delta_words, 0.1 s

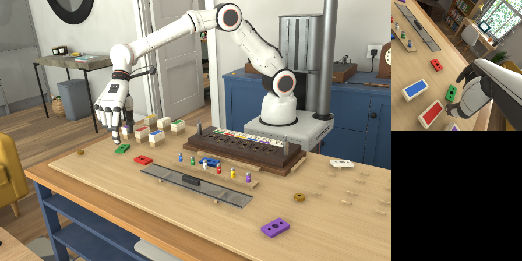R -293 448 1128, 0 100 1, -27 1 -96, 50, tips 22 17 177, 22 116 178, 9 62 106, -14 57 94, -30 55 85. Base. Camera 1358, -3 37 93, 100 7 0

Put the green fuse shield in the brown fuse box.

R left 4 down 15 near 3 ccw 1 open 1t500500500i500500500m500500500r500500499l501500499 B500500500
